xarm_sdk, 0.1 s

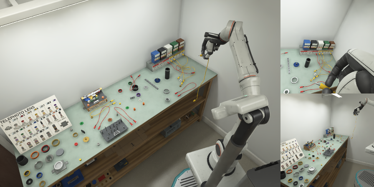R 556 -50 1395, 7 21 -97, 95 -31 0, 0, tips 25 54 155, 26 80 156, 10 64 89, -15 61 79, -31 59 72. Base. Camera -311 553 2110, 68 -13 -72, -26 -96 -7
arm.set_servo_cartesian([555.8, -49.9, 1394.9, -180.0, -13.0, 71.7])
arm.set_gripper_position(0)
arm.move_thumb(25.1, 53.9, 154.7)
arm.move_index(26.0, 79.7, 156.4)
arm.move_middle(9.5, 64.2, 88.8)
arm.move_ring(-14.6, 61.1, 79.3)
arm.move_little(-31.3, 59.4, 72.3)
base.move(0.0, 0.0, 0.0)

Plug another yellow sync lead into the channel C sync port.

arm.set_servo_cartesian([555.8, -49.9, 1395.0, -180.0, -13.0, 71.7])
arm.move_thumb(25.9, 58.5, 153.0)
arm.move_index(27.0, 74.6, 153.9)
arm.move_middle(9.6, 64.3, 88.8)
arm.move_ring(-14.2, 61.0, 79.5)
arm.move_little(-30.3, 58.8, 72.8)
base.move(0.1, -0.1, 0.0)
